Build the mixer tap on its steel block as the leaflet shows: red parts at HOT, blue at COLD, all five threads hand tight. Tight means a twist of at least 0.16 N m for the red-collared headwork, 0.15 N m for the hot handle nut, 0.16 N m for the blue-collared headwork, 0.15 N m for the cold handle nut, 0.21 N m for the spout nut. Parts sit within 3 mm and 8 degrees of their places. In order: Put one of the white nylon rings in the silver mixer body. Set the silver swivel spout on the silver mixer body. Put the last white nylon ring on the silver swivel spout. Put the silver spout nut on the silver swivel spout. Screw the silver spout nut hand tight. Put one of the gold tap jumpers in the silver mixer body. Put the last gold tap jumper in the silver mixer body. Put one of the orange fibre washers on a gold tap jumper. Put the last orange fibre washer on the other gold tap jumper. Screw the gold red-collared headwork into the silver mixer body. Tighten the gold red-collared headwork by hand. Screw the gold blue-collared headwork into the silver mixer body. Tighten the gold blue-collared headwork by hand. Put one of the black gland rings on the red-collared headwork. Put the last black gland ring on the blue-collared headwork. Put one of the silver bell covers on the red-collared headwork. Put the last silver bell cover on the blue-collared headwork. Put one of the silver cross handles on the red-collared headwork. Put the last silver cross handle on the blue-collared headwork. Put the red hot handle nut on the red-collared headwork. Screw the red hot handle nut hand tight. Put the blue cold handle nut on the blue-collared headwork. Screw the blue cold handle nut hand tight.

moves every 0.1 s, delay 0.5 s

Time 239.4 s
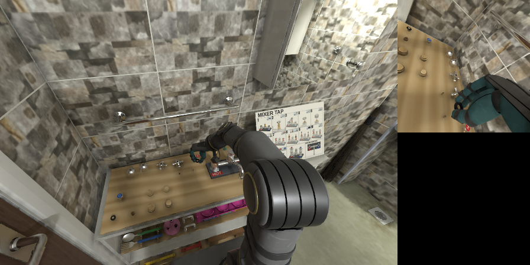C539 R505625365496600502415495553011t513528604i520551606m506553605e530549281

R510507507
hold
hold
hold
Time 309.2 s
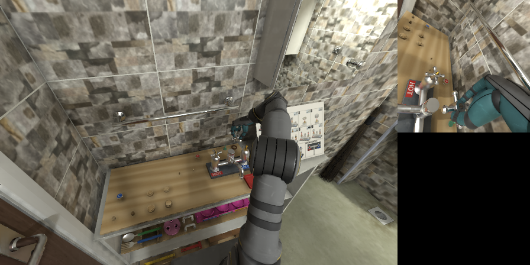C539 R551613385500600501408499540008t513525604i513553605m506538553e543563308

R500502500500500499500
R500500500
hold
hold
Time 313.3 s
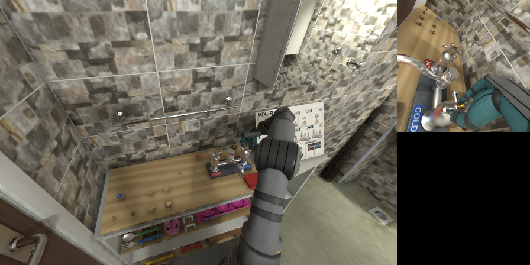C539 R559630386500600501407500537012t512522604i513555605m506538553e547568312

hold
hold
Rm500500501
hold
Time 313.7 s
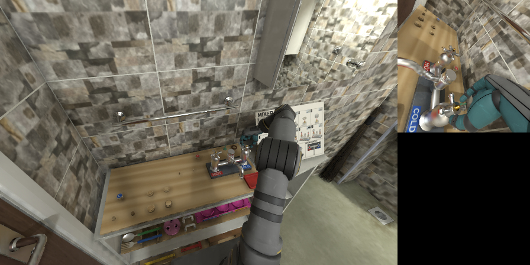C539 R559625386500600501407500537017t512519604i513560605m506536558e547567311

hold
Rt500499500i500502500m499500501
Rt500493501i501509501m499501510
Rt500483501i503518501m498511528
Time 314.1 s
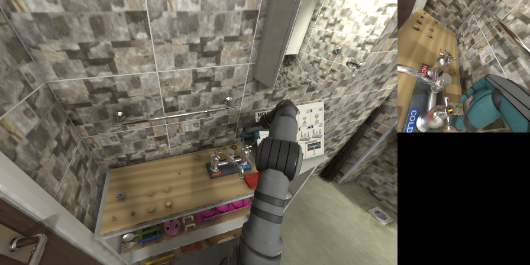C539 R559622386500600501407500537017t512518604i513560605m506537562e547567311

Rt501476500i506523500m498537540
Rt501478498i505519498m500548532
Ri505512498m502538515
Rm502522502
Rm501510499
hold
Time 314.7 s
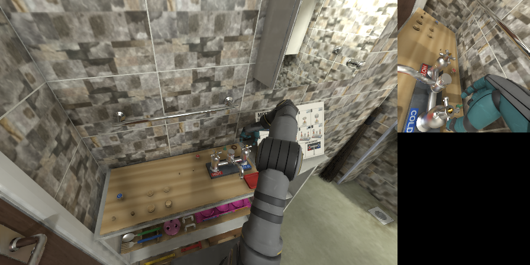C539 R559622386500600501407500537046t512503606i515578607m504546590e547567311

R499495500t500505501i500494501m500493500
R499489500t500511501i500489500m500487500
R497479501500502500500t500513501i500490500m500487500
R494471502500506500500t500512500i500494499m500488500
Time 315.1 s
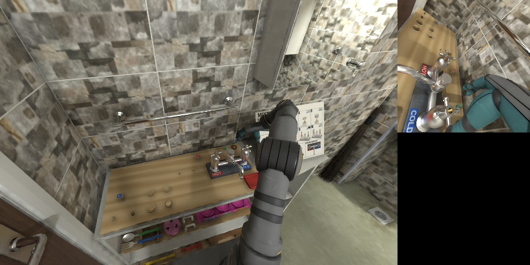C539 R559622386500600501407500537080t513490603i520588605m505587605e547567311

R485467503499512500500t500511500i500493499m500488500
R472469505500517500500t500511500i500489500m500488500
R459479507500521500500t500511500i500489500m500495500
R450494509500522501500t500504500i500495500m500496500
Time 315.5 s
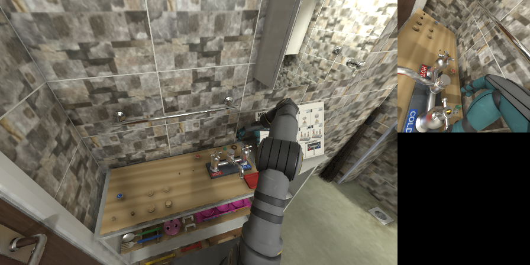C539 R559618386500600501407500538062t513501605i520576606m505576605e547566311

R448508509500523501500t500503500i500496500
R448519509500523500500i500498500
R449525509500523500500t500506499i500496499m500497499
R450529509500523500500t500501500i500499500m500499500
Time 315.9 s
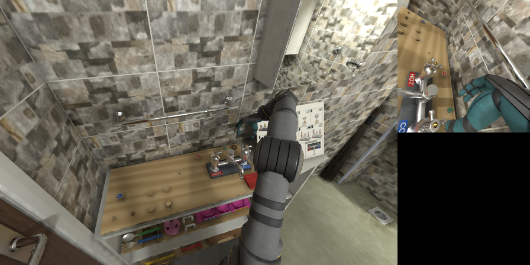C539 R551609387501600500415500552040t513512605i520566606m505564605e542561306

R452531508500524500500t500501500
R453533508500524500500e477498495
R454535508501523500500
R455537508501523500500
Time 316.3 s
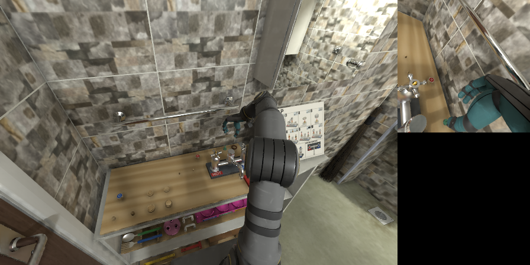C539 R534614391500600500431500573034t513516605i520563605m505562605e534556299

R458539507501523500500
R461541507500523500500
R466541506501521500500
R473541505501519500500
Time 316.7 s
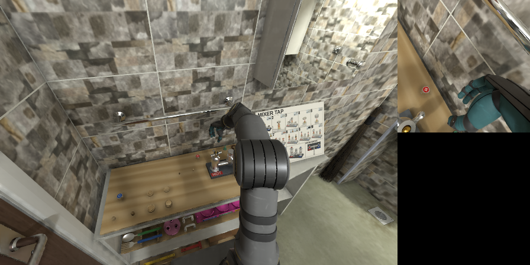C539 R519625394500600499453501588032t513517605i520562606m505562605e527555298

R482537503501515500500
R490530502
R496522501500505500500
hold
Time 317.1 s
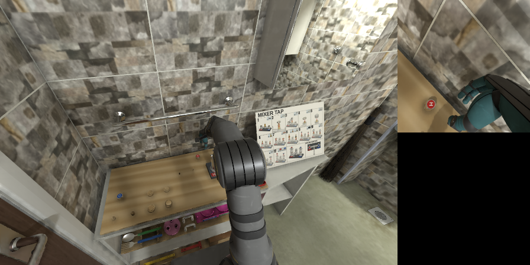C539 R506638396500600499477501597032t513517605i520562606m505562605e517558300

hold
hold
hold
R500506500
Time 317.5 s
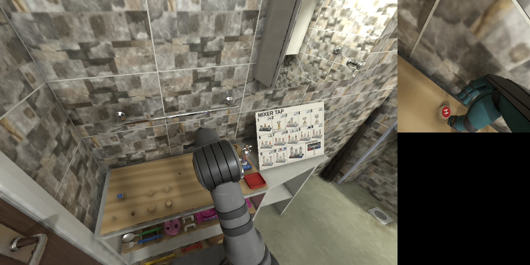C539 R501649397500600500491500600032t513517605i520562606m505562605e510563303

R501511501
R501518501
R501520501
R500518500
R500515500
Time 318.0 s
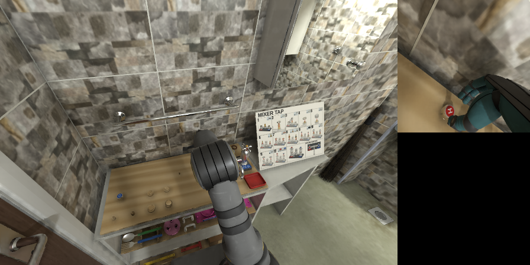C539 R501650397500600500491500600032t513517605i520562606m505562605e510563304

R501509500
hold
hold
hold
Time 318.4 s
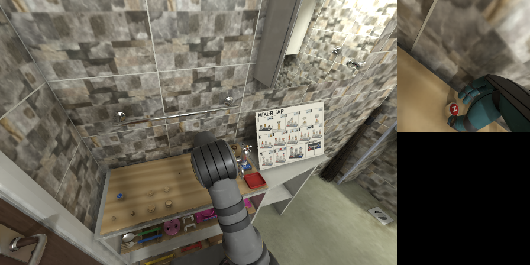C539 R501656397500600500491500600032t513517605i520562606m505562605e510565307

R500500500
hold
Rt500505500i500494500m500495500
hold
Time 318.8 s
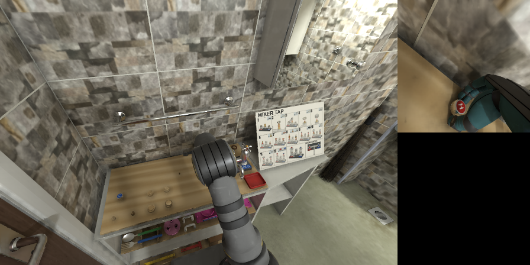C539 R501659397500600500491500600032t513517605i520562606m505562605e510566308

Rt500505500i500494500m500495500
Rt500505500i500494500m500495500
Rt500504500i500494500m500495500
Rt499499500i500496500m501500500
Rt500504499i499498499m500499499
Rt500509497i499497498m500497498
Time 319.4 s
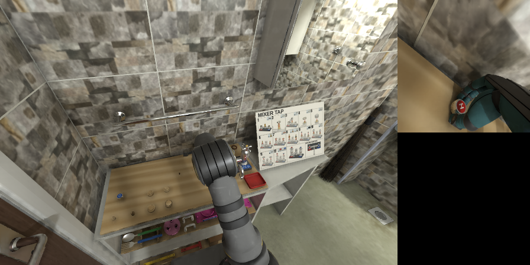C539 R501659397500600500491500600023t513521605i520557606m505557605e510566308

Rt501511497i499496498
Rt501508498i500497499
R501497501i500496499
R501491500
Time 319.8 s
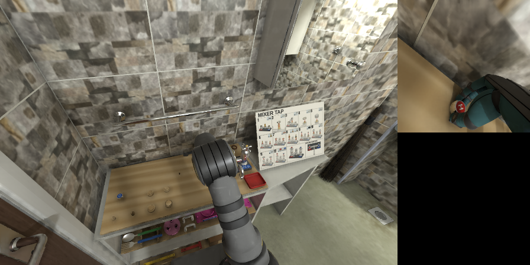C539 R501659397500600500491500600021t513521605i520554606m506556605e510566308

R501483500500498500500i499496499
R501475499500494500500
R502468498500489500500t501508498
R504464497500483500500m500496499
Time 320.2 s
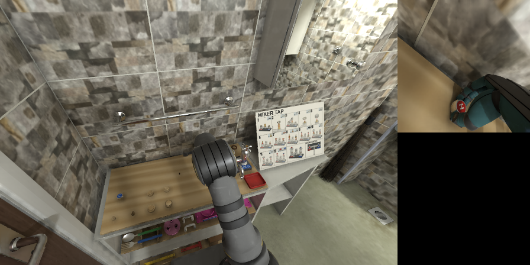C539 R501659397500600500491500600019t513523604i521554605m505555605e510566308

R506462495500479500500i499495499
R509462492500478500500t501509498
R511463490500477500500t501510497m500495498
R513465487500477501500i499494498
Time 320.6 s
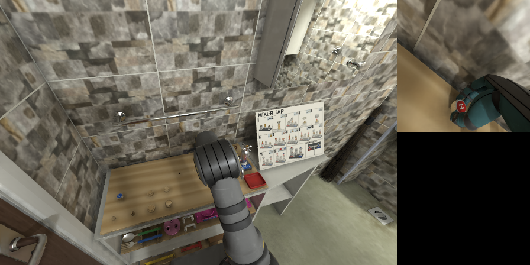C539 R501652397500600500486500599019t513523604i520554605m505555605e513563305

R516467485500477501500
R518469483500477501500
R520472481500477500500
R521474479499477500500
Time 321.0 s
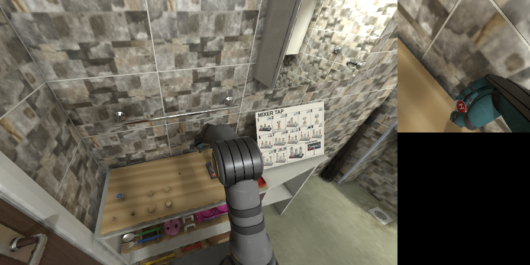C539 R503640394501600500463500593018t513523604i520554605m505555605e523558301

R522477478499477500500
R524478477499477500500
R524481476499478500500
R524484476500480500500
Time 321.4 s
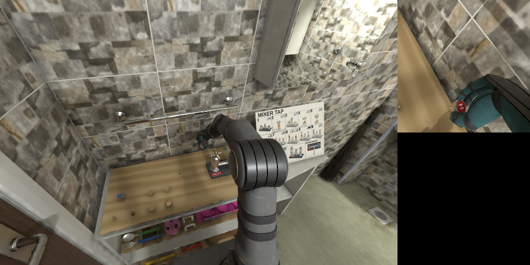C539 R509630389500600501440500580018t513523604i520554605m505555605e529555297

R521492480499484501500
R515501485499490500500
R509506492
R504506496
